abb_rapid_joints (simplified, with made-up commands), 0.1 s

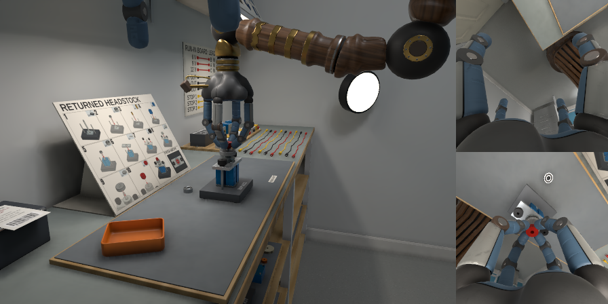R joints 6 3 12 102 0 -105 87, 533 -385 158, 0 0 -100, -27 -96 0, 23, tips 0 -21 178, 21 0 179, -1 22 179, -21 -1 179. L joints -66 62 96 120 -63 -99 37, 558 205 368, 0 0 -100, 0 -100 0, 195, tips 0 110 179, 110 0 179, 0 -110 179, -110 0 179. Torso joints 682. Base. Camera 412 435 322, 14 -96 -23, -99 -15 0
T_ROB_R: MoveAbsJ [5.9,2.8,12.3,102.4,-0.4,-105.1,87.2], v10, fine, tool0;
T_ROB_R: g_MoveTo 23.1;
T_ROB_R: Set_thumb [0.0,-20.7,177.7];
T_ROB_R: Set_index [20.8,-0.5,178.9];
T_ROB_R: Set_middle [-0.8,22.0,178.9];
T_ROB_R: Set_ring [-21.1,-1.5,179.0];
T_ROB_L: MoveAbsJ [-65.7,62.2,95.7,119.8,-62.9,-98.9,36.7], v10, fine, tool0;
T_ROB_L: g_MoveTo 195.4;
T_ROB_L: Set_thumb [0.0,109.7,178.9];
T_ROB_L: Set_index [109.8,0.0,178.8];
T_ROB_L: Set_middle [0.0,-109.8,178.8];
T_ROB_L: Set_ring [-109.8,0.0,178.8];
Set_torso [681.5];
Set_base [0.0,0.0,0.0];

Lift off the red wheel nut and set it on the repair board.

T_ROB_R: MoveAbsJ [6.7,2.8,11.5,102.4,-0.2,-105.1,64.2], v40, fine, tool0;
T_ROB_R: g_MoveTo 8.6;
T_ROB_R: Set_thumb [0.0,-14.9,174.7];
T_ROB_R: Set_index [7.5,-0.2,172.3];
T_ROB_R: Set_middle [2.2,9.0,172.9];
T_ROB_R: Set_ring [-7.9,1.7,172.7];
T_ROB_L: MoveAbsJ [-65.7,62.2,95.7,119.7,-62.9,-98.9,36.7], v10, fine, tool0;
Set_base [-0.1,0.0,0.0];
